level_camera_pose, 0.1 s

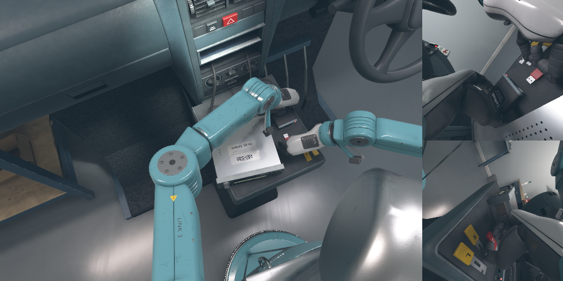R 176 805 309, -18 89 42, -95 -4 -32, 5, tips 17 32 106, 18 60 108, 6 44 70. L 155 787 419, -9 98 19, -92 0 -40, 60, tips 13 -9 125, 21 -84 126, 4 -84 125. Base. Camera 804, -7 93 37, 100 7 0
R544701327482589542405496468005t500500500i500500500m500500500 L539697355491598519408500460060t500500500i500500500m500500500 B500500500

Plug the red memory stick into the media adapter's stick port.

R544701327482589542405496468002t500501499i500497499m500500496 L539697355491598519408500460045t502466494i499522497m500513498
